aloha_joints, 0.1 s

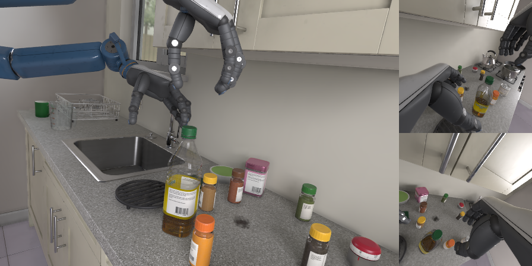R joints 47 5 -70 109 12 -106 71, 597 175 387, 1 1 -100, 100 5 1, 67, tips 21 22 177, 30 110 178, 6 110 178, -18 111 173, -39 114 155. L joints -28 13 25 125 59 -57 9, 489 344 267, 23 -63 -74, -96 -25 -8, 123, tips 22 5 178, 30 -139 179, 6 -139 178, -18 -140 173, -39 -141 149. Torso joints 794. Camera 615 -389 414, -1 97 -23, 99 4 12
[-0.480, 0.233, 0.432, 2.174, 1.037, -1.002, 0.149, 0.90, 0.022, 0.005, 0.178, 0.030, -0.139, 0.179, 0.006, -0.139, 0.178, -0.018, -0.140, 0.173, -0.039, -0.141, 0.149, 0.824, 0.080, -1.213, 1.907, 0.201, -1.846, 1.234, 0.49, 0.021, 0.022, 0.177, 0.030, 0.110, 0.178, 0.006, 0.110, 0.178, -0.018, 0.111, 0.173, -0.039, 0.114, 0.155, 0.794]

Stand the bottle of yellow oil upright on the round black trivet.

[-0.496, 0.208, 0.397, 2.110, 1.106, -0.863, 0.180, 0.92, 0.022, 0.007, 0.177, 0.030, -0.139, 0.178, 0.006, -0.140, 0.178, -0.018, -0.140, 0.173, -0.039, -0.141, 0.150, 0.809, 0.028, -1.249, 1.945, 0.184, -1.920, 1.267, 0.44, 0.021, 0.030, 0.176, 0.030, 0.105, 0.177, 0.006, 0.108, 0.177, -0.018, 0.110, 0.173, -0.039, 0.113, 0.155, 0.794]
